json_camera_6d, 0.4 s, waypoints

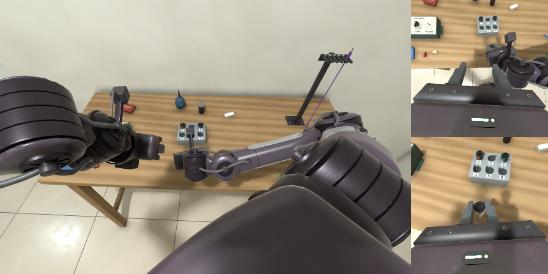R -63 61 712, -19 -7 98, 97 -20 17, 24. L -141 25 468, 7 10 99, 99 10 -8, 56. Camera 1452, 0 -63 -77
{"right": {"position": [-0.063, 0.061, 0.712], "rotation": [-0.184, -0.977, -0.110, 0.965, -0.200, 0.168], "gripper": 0.024}, "left": {"position": [-0.141, 0.025, 0.468], "rotation": [0.112, -0.990, 0.090, 0.991, 0.104, -0.081], "gripper": 0.056}}

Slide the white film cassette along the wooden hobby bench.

{"right": {"position": [-0.111, 0.094, 0.704], "rotation": [0.026, -0.995, -0.094, 0.999, 0.029, -0.029], "gripper": 0.000}, "left": {"position": [-0.141, 0.026, 0.469], "rotation": [0.112, -0.990, 0.090, 0.991, 0.105, -0.082], "gripper": 0.056}}
